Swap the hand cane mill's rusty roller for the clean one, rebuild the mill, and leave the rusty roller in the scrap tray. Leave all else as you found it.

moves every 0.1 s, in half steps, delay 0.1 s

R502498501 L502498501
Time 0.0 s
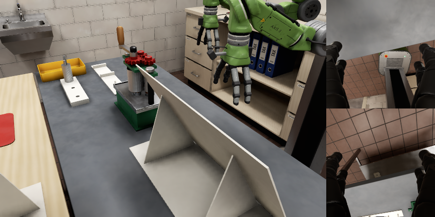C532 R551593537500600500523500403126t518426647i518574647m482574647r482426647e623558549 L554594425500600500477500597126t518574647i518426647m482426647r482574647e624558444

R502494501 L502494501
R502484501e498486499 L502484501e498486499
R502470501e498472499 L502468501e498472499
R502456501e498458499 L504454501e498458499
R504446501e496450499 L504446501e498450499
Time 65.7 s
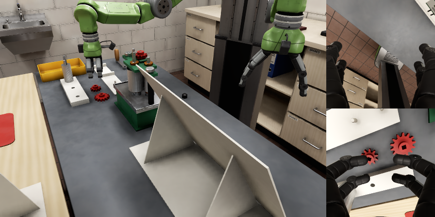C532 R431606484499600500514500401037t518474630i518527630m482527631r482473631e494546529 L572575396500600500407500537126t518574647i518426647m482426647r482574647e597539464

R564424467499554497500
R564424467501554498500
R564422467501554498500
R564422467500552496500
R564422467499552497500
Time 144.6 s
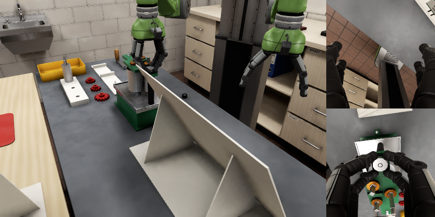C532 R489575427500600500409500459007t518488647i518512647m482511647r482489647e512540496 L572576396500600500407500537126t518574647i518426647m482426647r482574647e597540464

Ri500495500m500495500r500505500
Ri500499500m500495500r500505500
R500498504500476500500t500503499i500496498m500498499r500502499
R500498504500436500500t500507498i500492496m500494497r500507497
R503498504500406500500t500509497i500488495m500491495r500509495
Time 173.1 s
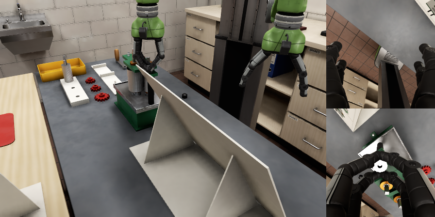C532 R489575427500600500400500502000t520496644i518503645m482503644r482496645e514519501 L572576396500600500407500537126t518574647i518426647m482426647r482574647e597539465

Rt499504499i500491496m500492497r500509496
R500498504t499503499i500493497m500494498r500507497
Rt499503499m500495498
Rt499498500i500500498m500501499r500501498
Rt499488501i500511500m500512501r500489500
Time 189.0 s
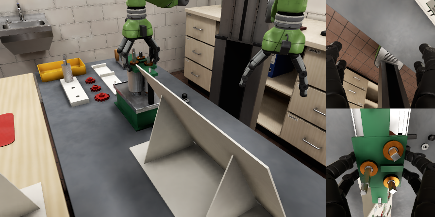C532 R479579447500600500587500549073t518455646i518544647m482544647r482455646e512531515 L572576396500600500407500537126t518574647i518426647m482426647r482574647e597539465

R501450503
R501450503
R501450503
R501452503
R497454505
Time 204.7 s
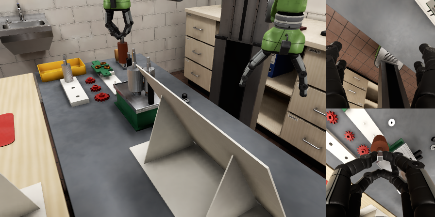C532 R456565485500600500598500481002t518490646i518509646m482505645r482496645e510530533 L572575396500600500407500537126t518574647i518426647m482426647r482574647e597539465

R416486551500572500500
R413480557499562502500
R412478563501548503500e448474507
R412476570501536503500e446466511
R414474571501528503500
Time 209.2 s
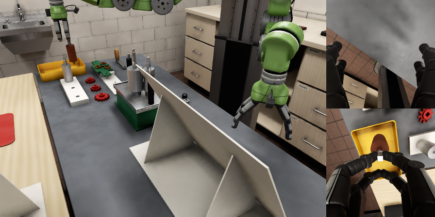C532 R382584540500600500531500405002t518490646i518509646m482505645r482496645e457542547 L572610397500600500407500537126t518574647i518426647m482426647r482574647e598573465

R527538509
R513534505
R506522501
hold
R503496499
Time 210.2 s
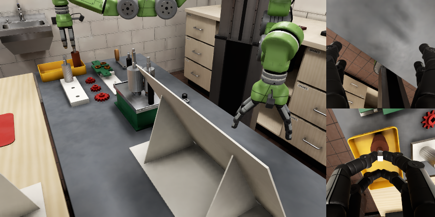C532 R385593541500600500530500405002t518490646i518509646m482505645r482496645e459550548 L572610397500600500407500537126t518574647i518426647m482426647r482574647e598573465

R504502500
R503502502
R503504502
hold
R503494499
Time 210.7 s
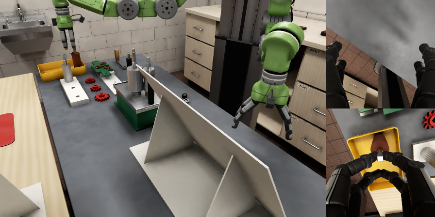C532 R385594541500600500530500405002t518490646i518509646m482505645r482496645e459551548 L572610397500600500407500537126t518574647i518426647m482426647r482574647e597573465

Rt500529482i500457466
hold
hold
R506496501
hold
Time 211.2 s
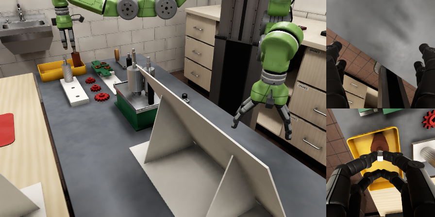C532 R385594541500600500530500405002t518490646i518509646m482505645r482496645e459550548 L572610397500600500407500537126t518574647i518426647m482426647r482574647e597573465

R502496501
R495496497498500503500
R489494496496500507500
R483494493497500510500
R475496491496500511500
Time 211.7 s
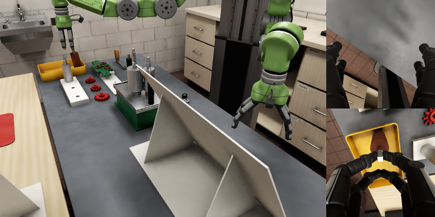C532 R383593540497600499530500405002t518490646i518509646m482505645r482496645e459551548 L572610397500600500407500537126t518574647i518426647m482426647r482574647e597573465

R466500488496500516500
R461504487494500519500
R458508485493500521500
R455514486493500524500
R453522485493500524500
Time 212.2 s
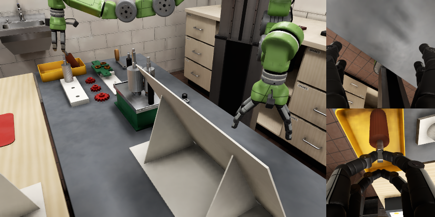C532 R372595537483598494530500405002t519490646i518509646m482505645r482496645e457553548 L572610397500600500407500537126t518574647i518426647m482426647r482574647e597573465

R456528484492500523500
R459534486493500521500
R464538487494500519500
R470538488495500518500
R475536491496500516500
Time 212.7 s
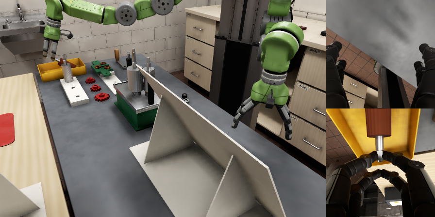C532 R359604533466593489530499405002t519490646i518509646m482505645r482496645e457557547 L572610397500600500407500537126t518574647i518426647m482426647r482574647e597573465

R482536495497500514500
R487536495497500510500
R492536498499500506500
R497534498499500506500
R498528499
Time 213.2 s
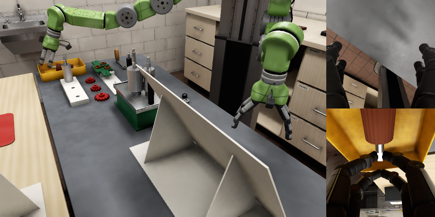C532 R354614531458590487530500405002t519490646i518509646m482505645r482496645e457559547 L572610397500600500407500537126t518574647i518426647m482426647r482574647e597573465

R503520499
R504512500
R504508500
R504502500
hold
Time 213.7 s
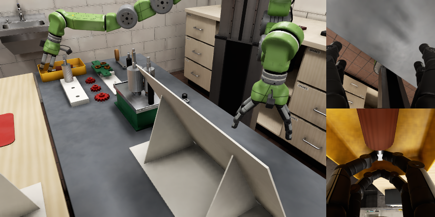C532 R354618531457589486530500405002t518490646i518509646m482505645r482496645e458560547 L572610397500600500407500537126t518574647i518426647m482426647r482574647e598573465

hold
Rt500520490i500469481m500472483r500528482
Rt500505498i500492497m500493497r500507497
Rt500499500i500501500m500501500r500499500
Rt500499500i500501500r500499500
Rt500498500i500501500m500501500r500499500
Ri500501499m500502499r500499499
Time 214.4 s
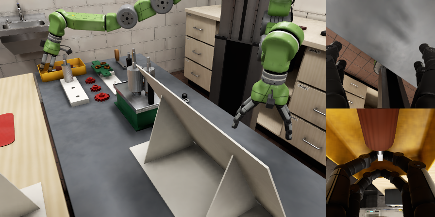C532 R354619531457589486530500405007t518488646i518511647m482507646r482493646e458560547 L572610397500600500407500537126t518574647i518426647m482426647r482574647e597573465

Rt500493500i500507499m500508500r500491500
Ri500508499m500509500r500490500
Rt500496500i500507500m500509501r500490501
Ri500503501m500505501
Ri500500501m500503501
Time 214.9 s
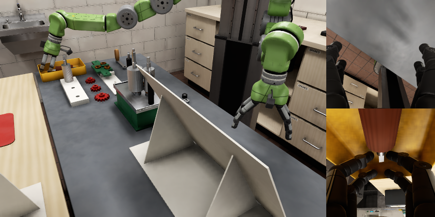C532 R354619531457589486530500405021t518482646i518519646m482516646r482483646e458561547 L572610397500600500407500537126t518574647i518426647m482426647r482574647e597573465

hold
R506490501
R516472504
R527456509500500496500
R541452514503500486500
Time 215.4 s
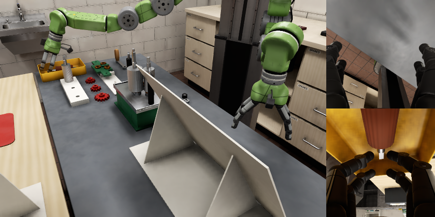C532 R355616532457589486530500405021t518482646i518519647m482518646r482482646e459562548 L572610397500600500407500537126t518574647i518426647m482426647r482574647e597573465

R547452515507500476500
R553456516511500467500
R556456518512500463500
R559458517513500461500
R556460515512500463500
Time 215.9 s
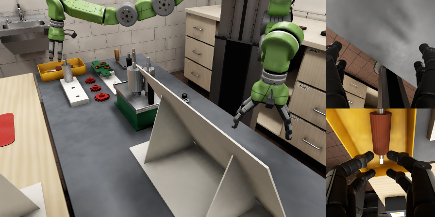C532 R369605536480598493530500405021t518482646i518518647m482518646r482482646e458558548 L572610397500600500407500537126t518574647i518426647m482426647r482574647e597573465

R548468513509500468500
R535476511507500476500
R519486506
hold
R504498500501500498500
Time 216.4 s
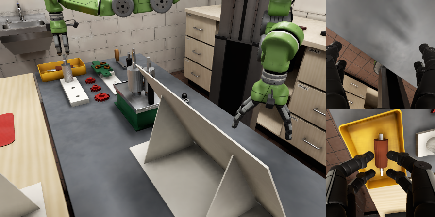C532 R377599539499600499530499405021t518482646i518518647m482518646r482482646e454547547 L572610397500600500407500537126t518574647i518426647m482426647r482574647e597573465

hold
R504496500
R506494494t500496500i500504500m500505500r500495500
R510488478500504500500t500495500
R516478459500510500500i500504500
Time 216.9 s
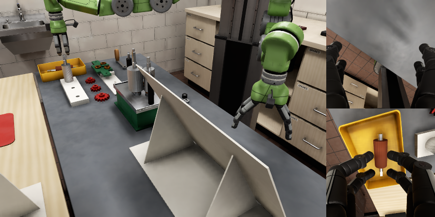C532 R378598538500600500530500405024t518480646i518520647m482520646r482480646e454547546 L572610397500600500407500537126t518574647i518426647m482426647r482574647e597573465

R522468437500516500500
R524462424500520500500
R526460418501520498500
R527462416501520498500
R526466418500520500500
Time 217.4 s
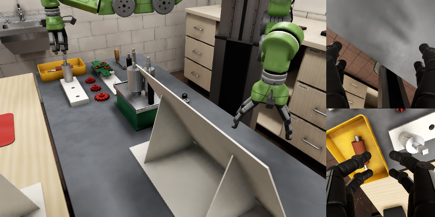C532 R382590519500600500514500401030t518477646i518523647m482523646r482477646e456545538 L572610397500600500407500537126t518574647i518426647m482426647r482574647e597573465

R524476424500518500500
R521486438500514500500
R517496457498510499500
R511500481
R505500496
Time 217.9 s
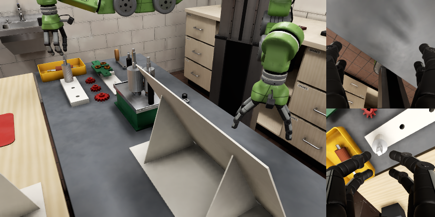C532 R387586503500600500501500400030t518477646i518523647m482523646r482477646e458543529 L572610396500600500407500537126t518574647i518426647m482426647r482574647e597573465

R503498502500500500500
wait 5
R504498500
hold
hold
R502506505500506500500i500498500m500499500r500501500
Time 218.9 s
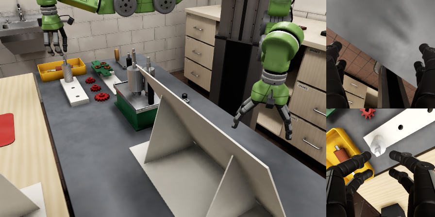C532 R387587503500600500501500400030t518477646i518523647m482523646r482477646e458543528 L572610397500600500407500537126t518574647i518426647m482426647r482574647e598573465

R501518510500512500500t500502499i500495498m500496499r500504499
R500530512499514502500t500513496i500480493m500481494r500519494
R500536509499512502500t500501500i500498500m500499500r500501500
R502536505t500511497i500484495m500484495r500515495
R501530503t500495502i500509503m500508503r500492503
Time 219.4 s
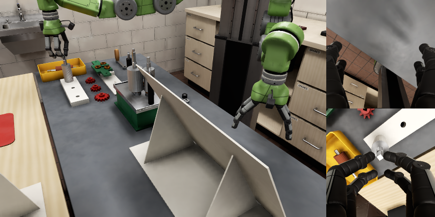C532 R387593505500600500492500400011t518485644i518511643m482512644r482488643e458547529 L572610397500600500407500537126t518574647i518426647m482426647r482574647e598573465

R503518502t500497502i500509503
Rt500494503i500513504
Rt500498501
Ri500501500
Rt500504500i500495499m500498500r500502500
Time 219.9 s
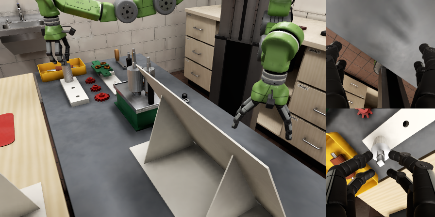C532 R387597505500600500491500400027t518480647i518523647m482520646r482480646e458550530 L572610397500600500407500537126t518574647i518426647m482426647r482574647e598573465

Rt500505500i500493499m500495500r500504500
Rt500505500
Rt500505500i500495500m500495500r500504500
Rt500505500i500495500m500495500r500504500
Rt500505500i500495500m500495500r500504500
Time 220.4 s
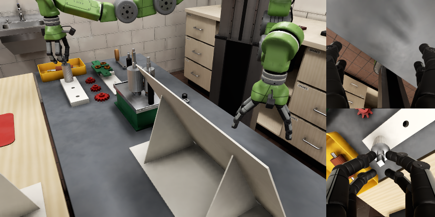C532 R387597505500600500491500400013t518486647i518515647m482515647r482485646e458550530 L572610397500600500407500537126t518574647i518426647m482426647r482574647e598573465

Rt500500499i500495500m500495500r500504500
Rt500500499i500500499m500495500r500505500
Ri500500499m500495500
Rm500495500r500505500
Rm500496500r500505500
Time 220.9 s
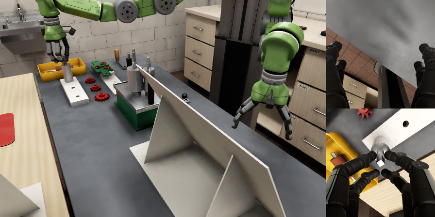C532 R387597505500600500491500400012t518486647i518515647m482508647r482491646e458550530 L572610397500600500407500537126t518574647i518426647m482426647r482574647e597573465

Rr500505500
Rt500507497i500490496m500490495r500509495
Rt500519491i500473486m500474483r500525484
Rt500529483i500460474m500461469r500538471
Rt500530481i500458470m500459466r500540468
Rt500530481i500459471m500460467
Rt500524486i500465478m500466475r500533476
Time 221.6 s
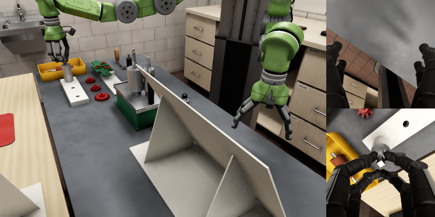C532 R387597505500600500491500400007t518489645i518512645m482504645r482495645e459550530 L572610397500600500407500537126t518574647i518426647m482426647r482574647e598573465

Rt500518491i500473485m500473483r500526484
Rt500513494i500480491m500480489r500519490
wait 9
Rt500507497i500489496m500489495r500510495
Rt500499500i500499500m500499500r500501500
Ri500501500m500501500r500499500
R503496502t500499500i500502500m500502500r500499500
Rt500499499i500502499m500502499r500498499
Rt500498499i500502499m500502499
Rt500493500i500507500m500511500r500490500
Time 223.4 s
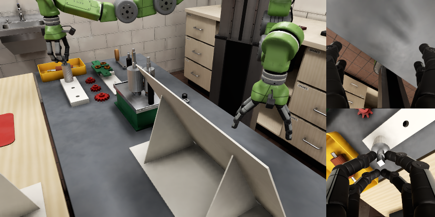C532 R387597505500600500491500400013t518486646i518515646m482507646r482492646e458550530 L572610397500600500407500537126t518574647i518426647m482426647r482574647e598573465

Rm500512501r500489501
Rt500496501i500504501
Ri500500501
Ri500499500
Ri500499500m500501500
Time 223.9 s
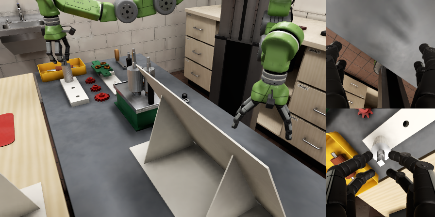C532 R387597505500600500491500400024t518480646i518520647m482519647r482481646e458550530 L572610397500600500407500537126t518574647i518426647m482426647r482574647e598573465

Rm500501500
hold
hold
R502498501
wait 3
Rt500505500i500495500m500495500r500504500
hold
Rt500505500i500495500m500495500r500504500
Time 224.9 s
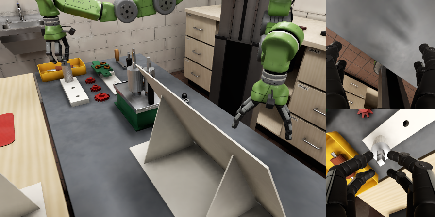C532 R386597505500600500491500400020t518482647i518518647m482518647r482482646e458550530 L572610397500600500407500537126t518574647i518426647m482426647r482574647e598573465

Rt500505500i500495500m500495500r500504500
Rt500505500i500495500m500495500r500504500
Rt500505500i500495500m500495500r500504500
Rt500499500i500500499m500495500r500505500
Ri500500499m500495500
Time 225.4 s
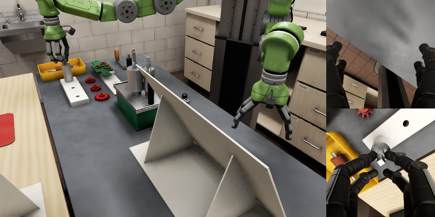C532 R386597505500600500491500400011t518487647i518514648m482511647r482488646e458550530 L572610397500600500407500537126t518574647i518426647m482426647r482574647e598573465

Rt500499499m500495500r500505500
Rm500495500r500505500
Rr500505500
Rt500506498i500491497m500491496r500508497
Rt500518491i500474487m500474484r500524485
Rt500529484i500460474m500461470r500537471
Rt500530481i500458470m500459466r500540467
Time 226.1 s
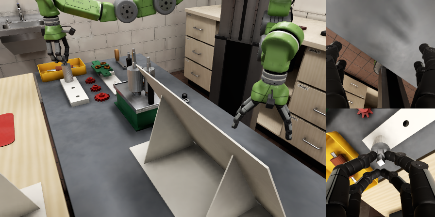C532 R386597505500600500491500400007t518489645i518512646m482504646r482495645e458550530 L572610397500600500407500537126t518574647i518426647m482426647r482574647e598573465

Ri500458470
Rr500539469
Rt500529482
hold
R503492502 L502496501
R503482502e497480496 L502488501e499488497
R503468502e497466496 L503474502e499474497
R504454500e497454496 L504460500e499462497
R506444501e497448496 L506452501e497454496
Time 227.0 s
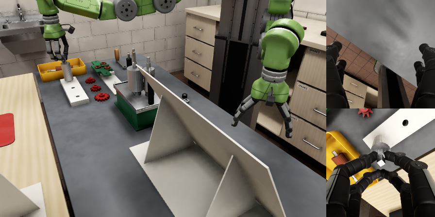C532 R386593505500600500491500400007t518489645i518512646m482504646r482495645e458545530 L572606397500600500407500537126t518574647i518426647m482426647r482574647e598568465

R506434501e496442495 L504442500e497446496
R504438500e496444495 L503444502e497448496
R504448500e497448496 L502452501e497454496
R504450500e497450496 L502456501e497454496
R504450500e497450496 L503456499e497454496
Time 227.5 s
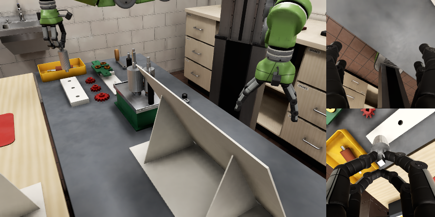C532 R386581505500600500491500400007t518490645i518512646m482504646r482495645e458534530 L572594397500600500407500537126t518574647i518426647m482426647r482574647e597558465

R504448500e497448496 L504454500e499454497
R506448501e497448496 L504454500e499456497
R506448501e497450498 L503454502e497456496
R506452501e497452498 L503458502e497458496
R504452500e497452496 L503458502e499458497
